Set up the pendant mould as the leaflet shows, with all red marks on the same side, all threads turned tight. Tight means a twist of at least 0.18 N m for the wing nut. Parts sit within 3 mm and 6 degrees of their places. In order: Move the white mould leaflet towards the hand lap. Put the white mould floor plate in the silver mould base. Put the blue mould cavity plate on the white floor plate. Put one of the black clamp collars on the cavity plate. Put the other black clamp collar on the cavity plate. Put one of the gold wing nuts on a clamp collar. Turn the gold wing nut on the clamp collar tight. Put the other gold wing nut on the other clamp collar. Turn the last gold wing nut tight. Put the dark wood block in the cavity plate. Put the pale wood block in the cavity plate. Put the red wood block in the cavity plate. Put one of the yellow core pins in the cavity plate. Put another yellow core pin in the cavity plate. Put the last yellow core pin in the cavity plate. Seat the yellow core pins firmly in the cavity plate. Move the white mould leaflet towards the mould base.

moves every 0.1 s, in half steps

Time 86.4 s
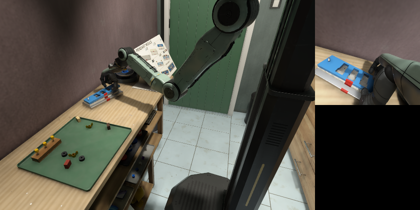C532 R420632510489598486422500563034t520520634i521593635m508553590r487548580e516604451

R500500500t501502495i501497495m500499500r500500499
Rt502504495i502495495
Rt501504496i501495497
Rt500499501i501496499
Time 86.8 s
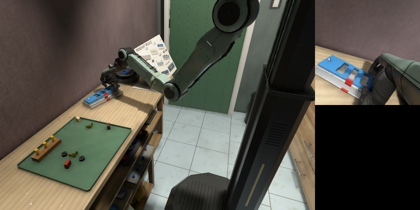C532 R421632510489598486422500563028t522523630i522587630m508552590r487548579e516604451

Ri500495500
Ri500495500
Ri501495500
Ri501495500
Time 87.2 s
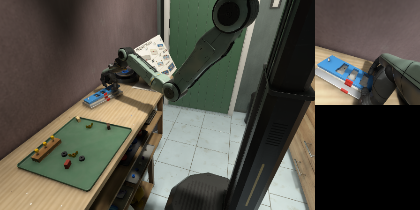C532 R420632510489598486422500563027t521521631i523581630m508552590r487548579e516604451

Ri501495500
Ri500495500
Ri500495500
Ri500495500
